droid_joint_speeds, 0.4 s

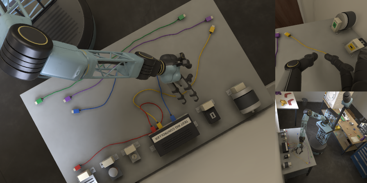R joints 15 57 37 104 -14 -9 53, 832 285 74, 49 52 -70, 75 -66 4, 20, tips 0 -23 176, 30 122 160, 0 21 178, -30 125 157. Torso joints 526. Base. Camera 820 -11 1486, -6 6 -100, 72 70 0

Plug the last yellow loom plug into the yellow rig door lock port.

[0.19, 0.38, 0.51, -0.30, -0.42, 0.65, -0.41, 0.86, 0.000, 0.000, 0.000, 0.000, 0.000, 0.000, 0.000, 0.000, 0.000, 0.000, 0.000, 0.000, 0.000, 0.000, 0.000, 0.000]
